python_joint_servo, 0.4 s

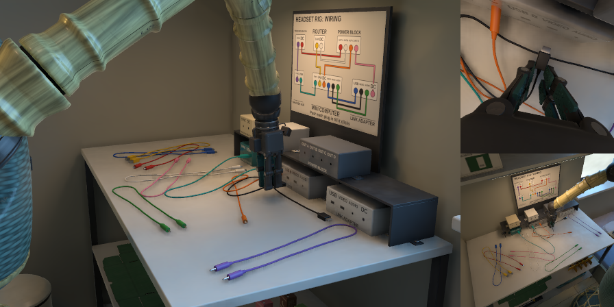R joints 127 8 28 94 -45 -43 57, 806 -59 46, 8 -2 -100, -20 -98 0, 19. Torso joints 559. Camera -18 -1038 464, 56 79 -26, 82 -58 -1
arm.servo_j([2.219, 0.142, 0.490, 1.636, -0.778, -0.749, 0.997])
arm.gripper.move(0.019)
torso.move(0.559)

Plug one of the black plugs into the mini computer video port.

arm.servo_j([2.190, 0.151, 0.504, 1.577, -0.785, -0.784, 0.969])
arm.gripper.move(0.000)
